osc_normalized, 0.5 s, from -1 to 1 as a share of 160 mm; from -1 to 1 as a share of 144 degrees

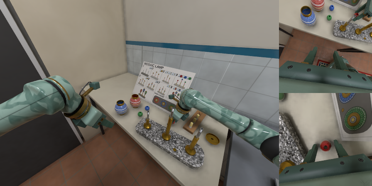R 572 -262 16, 21 14 -97, 58 -81 1, 55. L 494 88 161, 34 -36 -87, -73 -69 1, 54. Base. Head -8 32. Camera 215 -12 461, 84 -12 -53, -14 -99 0

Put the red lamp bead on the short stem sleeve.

[-0.003, 0.000, 0.009, 0.000, 0.001, 0.000, 0.60, 0.000, 0.000, 0.000, 0.000, 0.000, 0.000, 0.03, 0.000, 0.000, 0.000, 0.000, 0.000]
